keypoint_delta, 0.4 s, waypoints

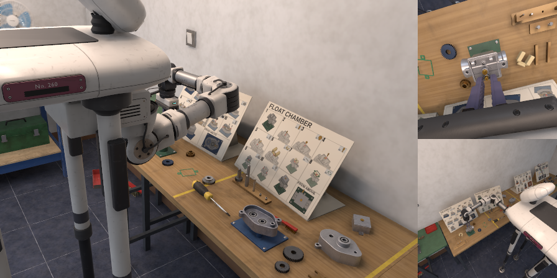R -145 621 1451, 0 100 0, -59 1 80, 14. Base. Camera 753, 2 43 90, 100 -6 0

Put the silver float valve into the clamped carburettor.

R495479501505500496497500506 B500500500
